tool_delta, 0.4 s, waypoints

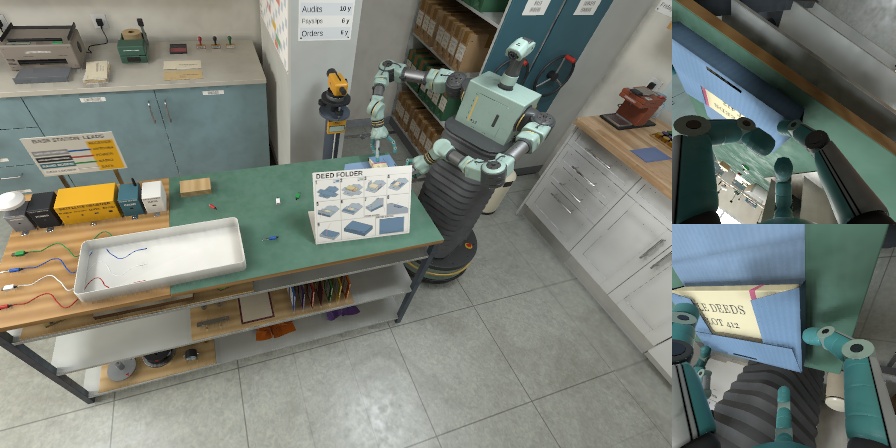R 350 1112 1507, 27 91 -30, 33 21 92, 121, tips 0 -99 137, 32 14 146, -62 36 147. L 456 1119 1345, -49 86 13, 83 51 -21, 10, tips 0 0 147, 17 -9 108, -16 -10 108. Base. Camera 1162, 7 74 66, 100 -10 0

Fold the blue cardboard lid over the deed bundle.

R501501499500500500506t500500499i506508500m500500500 L501503503499500500505t500509504i500500500m500500500 B500500500
